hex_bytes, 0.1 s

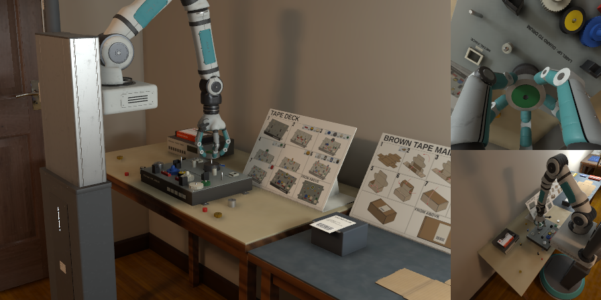R -51 566 2048, 0 100 0, -34 0 94, 53, tips 0 -34 146, 32 -10 146, 21 28 147, -20 28 146, -34 -11 146. Base. Camera 1484, 0 26 96, 100 0 0

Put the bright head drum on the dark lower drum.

80280581D800800800C168008008008008008007F380D800800800800800800800800800800
